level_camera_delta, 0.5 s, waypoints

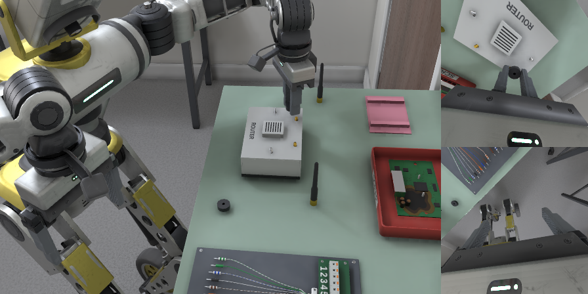R -223 512 440, 0 100 0, -56 0 -83, 110. L 107 630 844, 0 100 0, -27 0 96, 25. Base. Camera 725, -5 66 75, 100 7 0

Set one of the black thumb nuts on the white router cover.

R500500500 L468500523500417500492 B500500500
